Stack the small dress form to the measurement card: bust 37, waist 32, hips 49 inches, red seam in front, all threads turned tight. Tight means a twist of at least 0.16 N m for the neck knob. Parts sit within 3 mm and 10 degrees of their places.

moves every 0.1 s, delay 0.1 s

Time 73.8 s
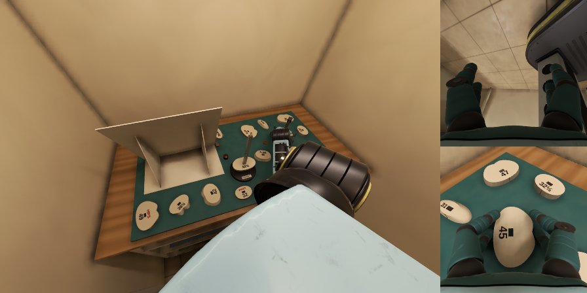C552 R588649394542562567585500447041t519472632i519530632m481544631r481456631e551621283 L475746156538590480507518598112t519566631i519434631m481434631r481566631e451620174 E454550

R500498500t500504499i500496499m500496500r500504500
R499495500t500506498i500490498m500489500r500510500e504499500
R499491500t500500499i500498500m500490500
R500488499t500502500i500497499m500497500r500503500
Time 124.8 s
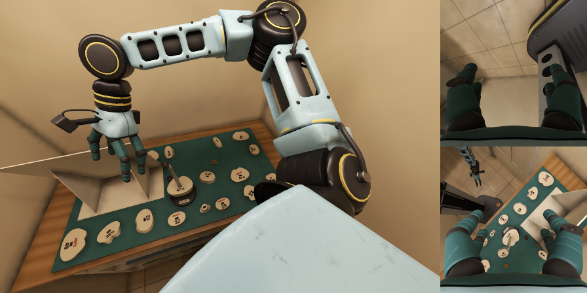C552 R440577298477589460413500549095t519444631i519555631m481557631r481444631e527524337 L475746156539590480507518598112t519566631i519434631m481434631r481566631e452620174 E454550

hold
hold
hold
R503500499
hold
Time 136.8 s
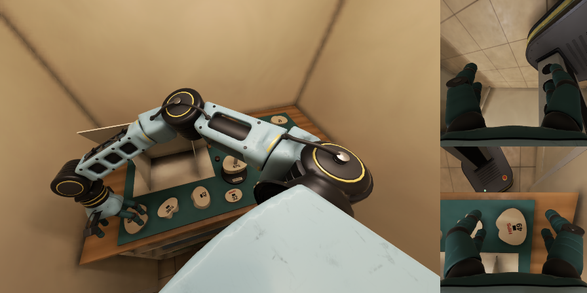C552 R421631275509597477403504478101t519441632i519558631m481558632r481442632e484556316 L475746156539590480507518598112t519566631i519434631m481434631r481566631e452620174 E454550

R494433475503541498500e504502505
R493425482503546500500e504502506
R492420491503550502500e505502506
R492419500501553504500e505502506
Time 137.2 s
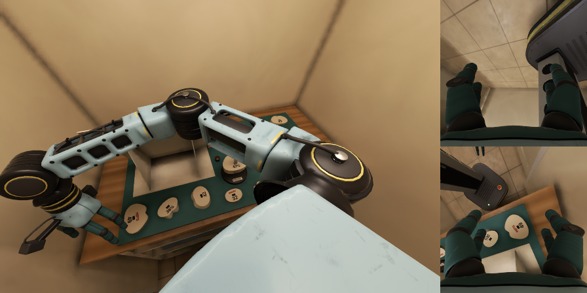C552 R418608268499598478403505525101t519441632i519558631m481558632r481441631e485556318 L475746156539590480507518598112t519566631i519434631m481434631r481566631e452620174 E454550

R494422508500553505500e505502506
R496429514498550506500e505501506 Le502500502
R499439516497543506500e504501505
R501453515497534506500e504501504
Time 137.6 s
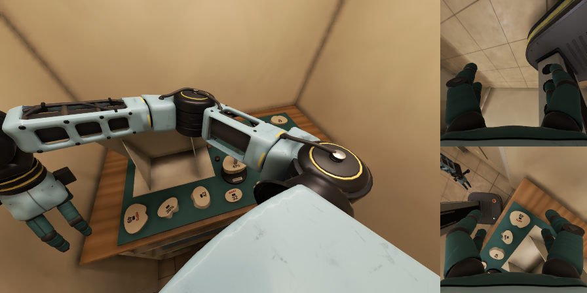C551 R416587270484597482427501568101t519441632i519558631m481558632r481441631e486556320 L475746156539590480507518598112t519566631i519434631m481434631r481566631e452620173 E454550

R502469511498523504500e502501502
R502483506
hold
hold
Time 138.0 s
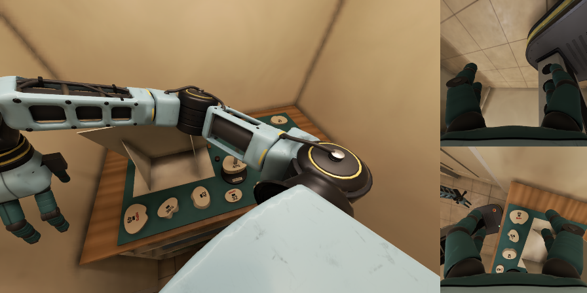C552 R416577274476596484446500584101t519441632i519558631m481558632r481442631e487556321 L475746156539590480507518598112t519566631i519434631m481434631r481566631e452620174 E454550

R501499500
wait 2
B501501495
B503505482
B505511464
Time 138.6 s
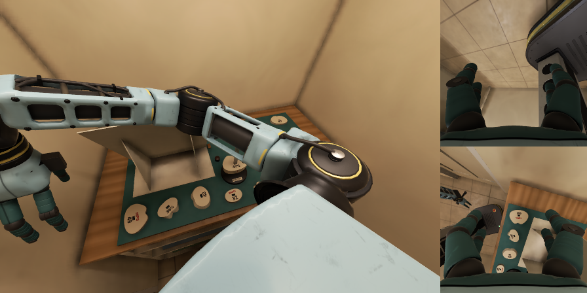C552 R416577274476596485447500585101t519441632i519558631m481558632r481441631e487556321 L475746156539590480507518598112t519566631i519434631m481434631r481566631e452620174 E454550

B508516448
B509519439
B510519439
B508516446
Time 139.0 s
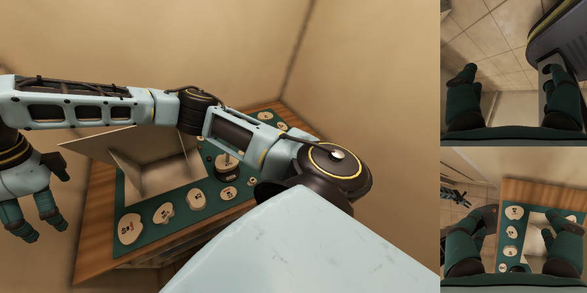C551 R416577274476596485447500585101t519441632i519558631m481558632r481442631e487556321 L475746156538590480507518598112t519566631i519434631m481434631r481566631e452620174 E454550

B506512460
B503506479
hold
hold
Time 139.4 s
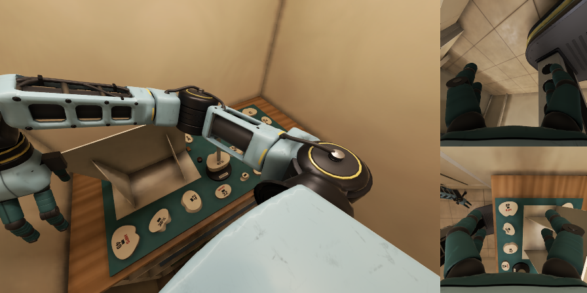C552 R416577274476596485447500585101t519441632i519558631m481558632r481442631e488556321 L476746156539590480507518598112t519566631i519434631m481434631r481566631e453620174 E454550

hold
hold
hold
hold
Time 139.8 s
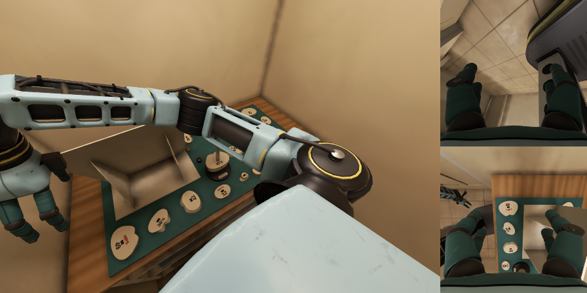C552 R416577274476596485447500585101t519441632i519558631m481558632r481442631e487556320 L475746156539590480507518598112t519566631i519434631m481434631r481566631e452620174 E454550

hold
hold
R502508499500504500500i500498500m500499500r500501500
R501517498500509500500t500504500i500492501m500494501r500506501
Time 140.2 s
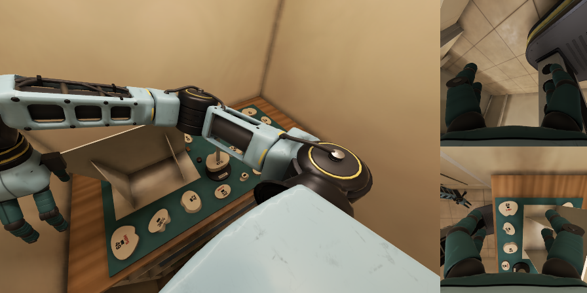C552 R416578274476596485447500585101t519441632i519558631m481558632r481442632e487556320 L475746156539590480507518598112t519566631i519434631m481434631r481566631e452620174 E454550

R500526497500514501500t500501500i500499500m500499500r500501500
R500531497500518501500t500502500i500496501m500496501r500504501
R500534496499521501500t500499499i500503499m500502499r500498499
R501535496499523501500
